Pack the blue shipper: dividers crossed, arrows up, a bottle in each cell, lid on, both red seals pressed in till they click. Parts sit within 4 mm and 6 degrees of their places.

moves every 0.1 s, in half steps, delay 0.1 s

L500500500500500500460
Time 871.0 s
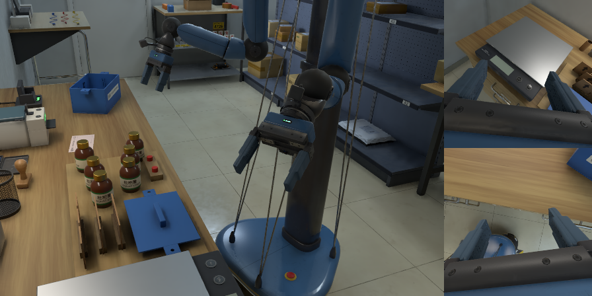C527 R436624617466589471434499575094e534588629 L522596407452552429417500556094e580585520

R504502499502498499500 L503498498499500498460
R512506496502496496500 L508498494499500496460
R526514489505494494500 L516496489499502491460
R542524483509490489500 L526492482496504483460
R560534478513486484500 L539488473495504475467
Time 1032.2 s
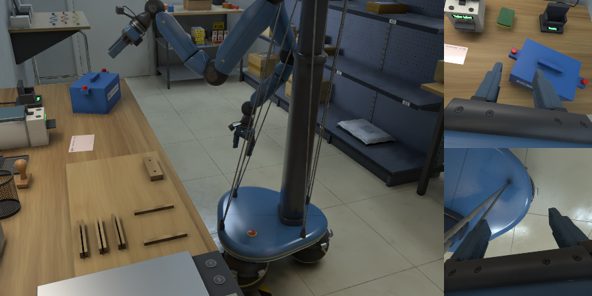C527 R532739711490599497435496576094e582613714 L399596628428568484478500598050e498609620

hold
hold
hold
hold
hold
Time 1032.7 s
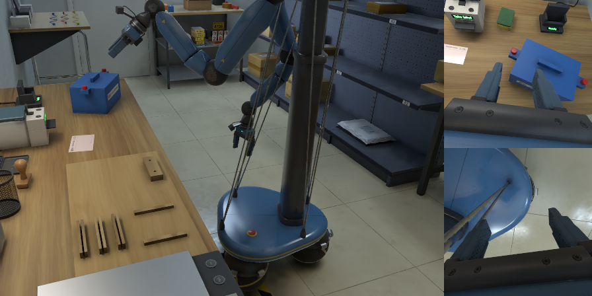C527 R532739711490599497435496576094e582613714 L399595628428568484478500598050e498609620

hold
hold
hold
hold
hold
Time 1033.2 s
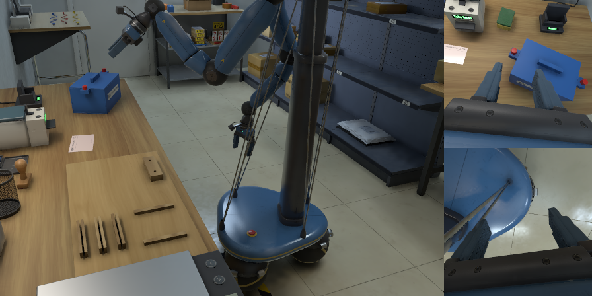C527 R532739711490599497435496576094e582613714 L399595628428568484478500598050e498609620

done
